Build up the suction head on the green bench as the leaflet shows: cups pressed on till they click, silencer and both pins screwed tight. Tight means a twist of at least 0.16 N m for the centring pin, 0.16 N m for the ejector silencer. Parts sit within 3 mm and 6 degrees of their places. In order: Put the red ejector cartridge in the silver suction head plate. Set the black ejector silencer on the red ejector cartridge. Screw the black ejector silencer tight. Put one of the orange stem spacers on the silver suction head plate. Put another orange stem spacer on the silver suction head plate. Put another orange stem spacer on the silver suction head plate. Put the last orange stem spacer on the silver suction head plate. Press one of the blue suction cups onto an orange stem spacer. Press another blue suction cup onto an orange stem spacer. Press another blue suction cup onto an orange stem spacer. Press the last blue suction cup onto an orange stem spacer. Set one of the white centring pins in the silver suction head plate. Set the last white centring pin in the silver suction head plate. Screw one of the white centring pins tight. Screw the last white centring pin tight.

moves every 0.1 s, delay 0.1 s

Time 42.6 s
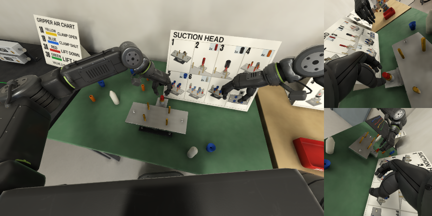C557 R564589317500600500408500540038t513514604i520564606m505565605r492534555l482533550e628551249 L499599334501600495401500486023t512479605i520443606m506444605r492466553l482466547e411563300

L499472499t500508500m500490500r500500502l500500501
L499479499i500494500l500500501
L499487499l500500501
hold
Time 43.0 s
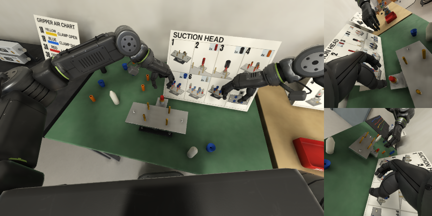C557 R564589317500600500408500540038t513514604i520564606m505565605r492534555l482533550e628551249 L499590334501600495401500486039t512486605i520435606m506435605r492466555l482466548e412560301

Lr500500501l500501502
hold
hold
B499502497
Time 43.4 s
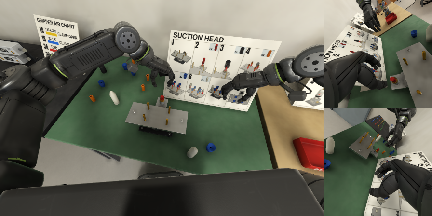C557 R564589317500600500408500540038t513514604i520564606m505565605r492534555l482533550e628551249 L500589335501600495401500486040t512487605i520434605m506434605r492467556l482467550e412559301

B498508489
B496517477
B494526465
B493534455
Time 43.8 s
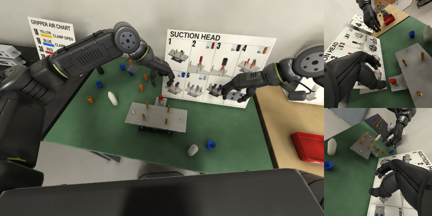C557 R564589317500600500408500540038t513514604i520564606m505565605r492534555l482533550e628551251 L499589334501600495401500486041t512487605i520434605m506434605r492466556l482467550e411559299

B491541445
B490546437
B490551430
B490555426
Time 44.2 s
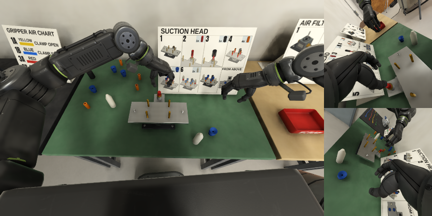C557 R564589317500600500408500540038t513514604i520564606m505565605r492534555l482533550e629551254 L499589335501600495401500486041t512487605i520434605m506434605r492466556l482467550e412560299

B489557423
B489557423
B489556424
B490553428
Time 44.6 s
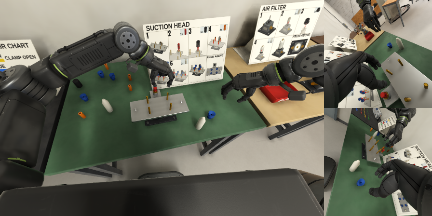C557 R564589317500600500408500540038t513514604i520564606m505565605r492534555l482533550e630551254 L499589335501600495401500486041t512487605i520434605m506434605r492466556l482467550e412560300

B490549433
B491544440
B492538449
B493530459
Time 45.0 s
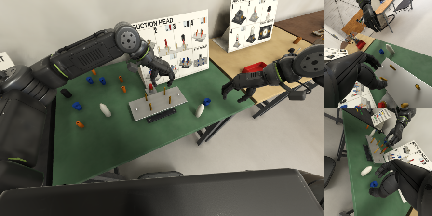C557 R564589317500600500408500540038t513514604i520564606m505565605r492534555l482533550e630551253 L500589335501600495401500486041t512487605i520434605m506434605r492466556l482467550e413560300

B495522470
B497513483
hold
hold
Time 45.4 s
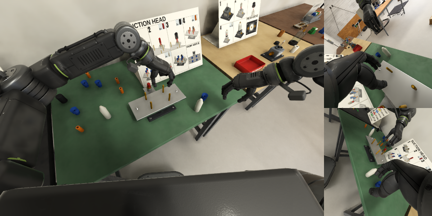C557 R564589317500600500408500540038t513514604i520564606m505565605r492534555l482533550e629551249 L500589335501600495401500486041t512487605i520434605m506434605r492466556l482467550e413560301

hold
hold
hold
hold
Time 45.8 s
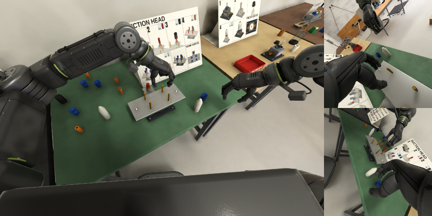C557 R564589317500600500408500540038t513514604i520564606m505565605r492534555l482533550e628551249 L499589335501600495401500486041t512487605i520434605m506434605r492466556l482467550e412559301

hold
hold
R497505506500502500500t500498500i500502500m500502500 L488501500500497500500
R493511514500505500500 L475503500500493500500
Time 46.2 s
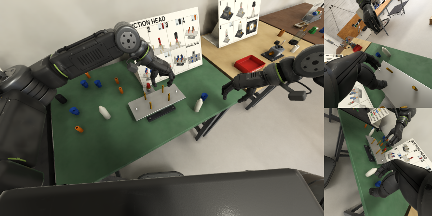C557 R564589318500600500408500540038t513514604i520565606m505565605r492534555l482533550e628551249 L499589335501600495401500485041t512487605i520434605m506434605r492466556l482467550e411560301

R489519524500509500500 L458505501501488500500
R485525533500512500500 L445507502501484500500
R483530539501514500500 L437509503500482501500
R483533541501515500500 L434510503500480501500
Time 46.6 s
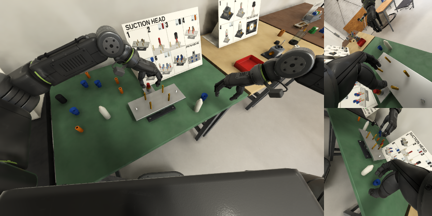C557 R560597328500600499414500551042t513512604i520566606m505567605r492534555l482533550e626549259 L483591336502600496405500469041t512487605i520434605m506434605r492466556l482467550e398561292

R484534541501514500500 L433510503500480501500e459497460
R485533538501514500500 L433509503500480501500
R486529533501512500500e483497537 L433510503500480501500
R488525526502510500500 L433510503500480501500
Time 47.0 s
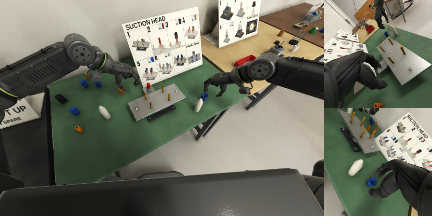C557 R556607340500600499422501563042t513512604i520566606m505567605r492534555l482533550e622548270 L463594337502600497414500450041t512487605i520434605m506434605r492466556l482467550e388560281

R492521517502507500500 L433510503501480501500
R496517508 L432510503501480501500
R499511503501502500500 L433510503501480501500
L433510503500480501500
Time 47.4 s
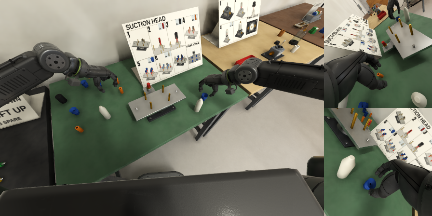C557 R553615346500600500427500569042t513512604i520566606m505567605r492534555l482533550e618548278 L437598339502600498430500429041t512487605i520434605m506434605r492466556l482467550e377559263

L433510504500480501500
L433511504500480502500
L433511504501480502500
L433511503501480502500
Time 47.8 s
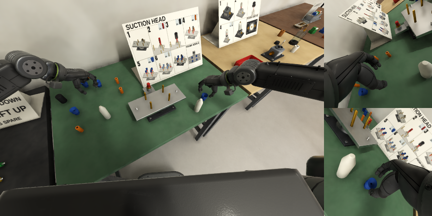C557 R553616346500600500428500569042t513512604i520566606m505567605r492534555l482533550e618548278 L417602340502600498446499416041t512487605i520434605m506434605r492466556l482467550e374558255

L433511503501480501500
L434511503501480501500
L435511503501480501500
L438512503500480501500
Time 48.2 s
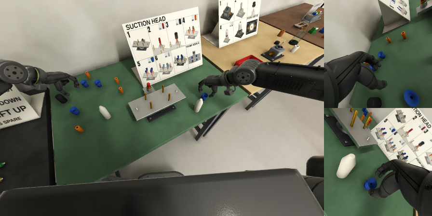C557 R553615346500600500428500569042t513512604i520566606m505567605r492534555l482533550e618548278 L394606342501600499468500405041t512487605i520434605m506434605r492466556l482467550e372557248

L445512503500483501500
L454512502500485502500e500499501
L469513501501490502500
L482513500501494501500
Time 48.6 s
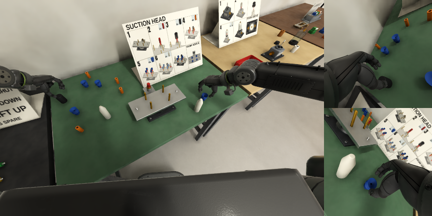C557 R553616346500600500428500569042t513512604i520566606m505567605r492534555l482533550e618548278 L376610343501600499487499401041t512487605i520434605m506434605r492466556l482467550e372557246

L493509500
hold
hold
hold
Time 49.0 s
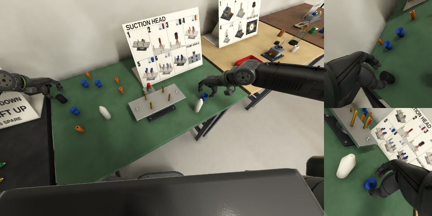C557 R553616346500600500428500569042t513512604i520566606m505567605r492534555l482533550e618548278 L373614343500600500490500400041t512487605i520434605m506434605r492466556l482467550e372557247

hold
hold
L501499499
L502499499
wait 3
L501506498
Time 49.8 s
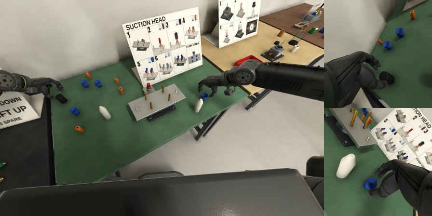C557 R553616346500600500428500569042t513512604i520566606m505567605r492534555l482533550e618548278 L373613343500600500490500400041t512487605i520434605m506434605r492466556l482467550e372557247

L501513498t500496500i500503500m500503500
L501516498t500494500i500505500m500505500
L500515499i500505500m500505500
L500510499t500495500i500505500m500505500
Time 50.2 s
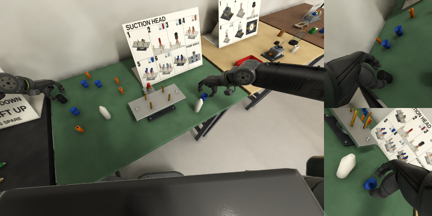C557 R553616346500600500428500569042t513512604i520566606m505567605r492534555l482533550e618548278 L373618343500600500490500400033t512483605i520438605m506438605r492466556l482467550e372559247

L500507499t500495500i500505500m500505500
Lt500495500i500505500m500505500
Lt500499500i500506500m500501500
L501500499t500496499i500502499m500502499
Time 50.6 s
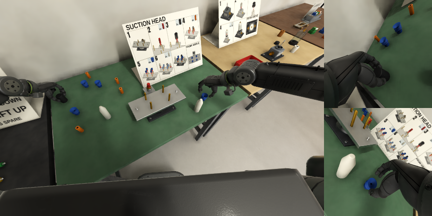C557 R553616346500600500428500569042t513512604i520566606m505567605r492534555l482533550e618548278 L373620343500600500490500400026t512480605i520442606m506441606r492466556l482467550e372559248

Lt501491498i499503499m499504499r500500498l500500498
Lt501489497m499504498l501500498
Lr500500497
Li500504499m500505499l501500498
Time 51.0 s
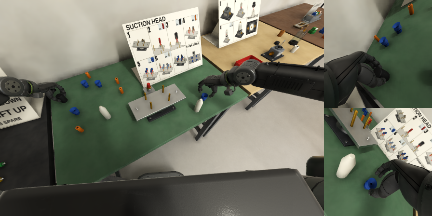C557 R553616346500600500428500569042t513512604i520566606m505567605r492534555l482533550e618548278 L373620343500600500490500400024t513479604i520443605m505442605r492466554l482467549e372559248

Li500505499r500500498
L502494499r500500498l500500498
L506486499500502501500
L518479501500506501500m500505498r500500498l500500498
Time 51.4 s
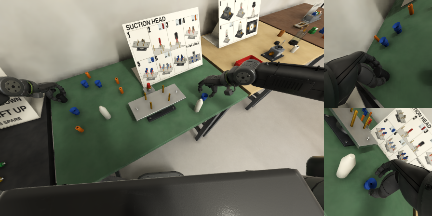C557 R553616346500600500428500569042t513512604i520566606m505567605r492534555l482533550e618548278 L373620343500600500490500400023t513479604i520443605m505442606r492467552l483467547e372559247

L536477503500512500500
L551478504500516500500r500500498l500500498
L560480505500519500500
L564482505500520500500t500490498r499499498l500499499
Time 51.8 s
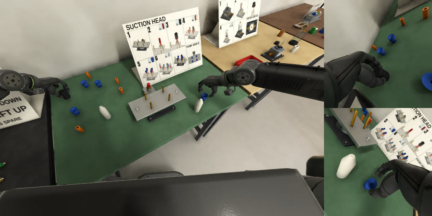C557 R553616346500600500428500569042t513512604i520566606m505567605r492534555l482533550e618548278 L383613344500600500479500402023t513479604i520444605m505442605r492467550l482467545e372558248

L565483505500520499500t501488497i499505498m500506498l500499499e506502523
L566484505500521499500t501487497i499506498e507501525
L566485505500521499500r500499499l500499499
L566486505500521500500
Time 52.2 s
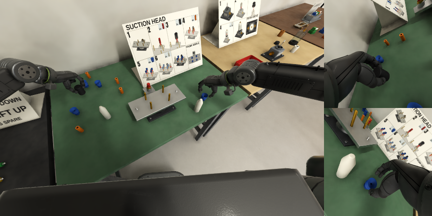C557 R553616346500600500428500569042t513512604i520566606m505567605r492534555l482533550e618548278 L405607346500600500457500410023t512479604i520444605m505442605r491466548l482466544e373559254

L567486505500520500500t501489498i499505499r500499499
L567486506500520500500t500491498i499504499m500505498r500499499
L566487505500520499500
L566487505500520499500r500499500
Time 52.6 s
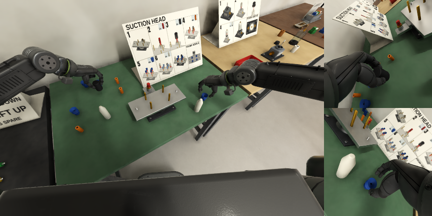C557 R553616346500600500428500569042t513512604i520566606m505567605r492534555l482533550e618548278 L427603348499600500436500423023t512479604i520444605m505442605r492465547l482465543e378560265

L566487505500521500500e527501542
L566488505500521500500
L566489505500521500500
L565490505500520499500
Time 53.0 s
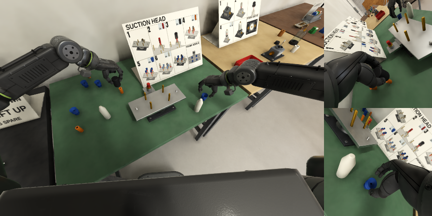C557 R553615346500600500428500569042t513512604i520566606m505567605r492534555l482533550e618548278 L450598350499600500420499441023t512479604i520444605m505442605r492464547l482465543e386561279

L564490505500519499500
L559492504500518499500t501489497
L552494503501516500500t501488497i500505499m500506498e537497529
L541498502501512500500t501487497
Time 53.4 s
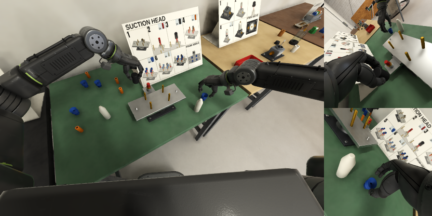C557 R553615346500600500428500569042t513512604i520566606m505567605r492534555l482533550e618548278 L474595353500600499407499463023t512479604i520444605m505442605r492464547l482465543e402561294

L527503501501508500500i499506499
L514506500
L505506500500502499500
L501504499
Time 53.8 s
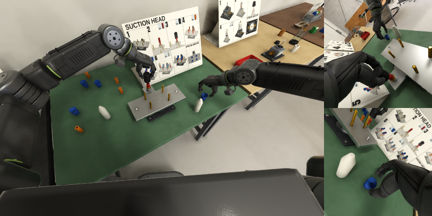C557 R553615346500600500428500569042t513512604i520566606m505567605r492534555l482533550e618548278 L483596354499600500404499472023t512478604i520444605m505442605r492464547l482465543e408561298

hold
hold
hold
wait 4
L498500498
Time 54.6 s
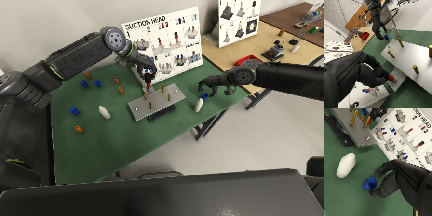C557 R553615346500600500428500569042t513512604i520566606m505567605r492534555l482533550e618548278 L483597354500600500404500473023t512479604i520444605m505442605r492464547l482465543e408562298

hold
hold
L499499499
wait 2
L499500496
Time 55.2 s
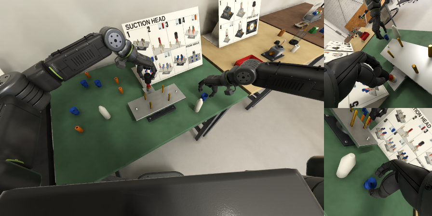C557 R553615346500600500428500569042t513512604i520566606m505567605r492534555l482533550e618548278 L483597354500600500404500472023t512479604i520444605m505442605r492464547l482465543e407562298

L498501494500500499500
L498505494
L499508496
L499511498500500499500
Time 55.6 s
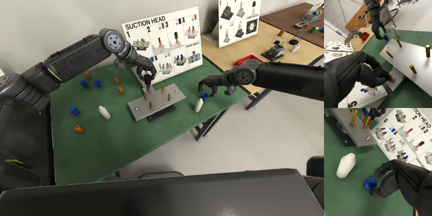C557 R553615346500600500428500569042t513512604i520566606m505567605r492534555l482533550e618548278 L483598352501600500404501472023t512479604i520444605m505442605r492464547l482465543e406563297

L499513499
L499512499
L499509499
hold
